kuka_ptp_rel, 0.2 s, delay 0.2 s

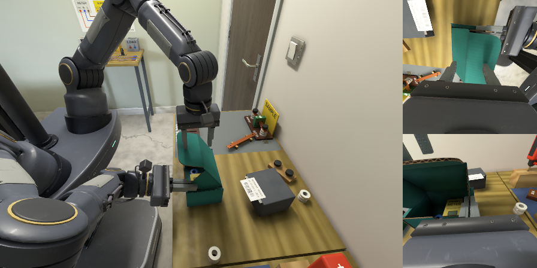R joints 27 71 24 131 -15 -84 -49, 489 -104 100, 95 20 -25, 21 -98 0, 2. L joints -21 50 14 78 -30 67 -31, 498 -24 202, 0 0 -100, -98 -21 0, 62. Torso joints 576. Base. Camera 527 -431 579, -3 77 -64, 100 6 1

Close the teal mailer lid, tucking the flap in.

R: GRIP(4.9)
L: PTP_REL {A1 0.56, A2 1.86, A3 -0.65, A4 -0.19, A5 -0.75, A6 -1.97, A7 -0.26}
L: GRIP(58.9)
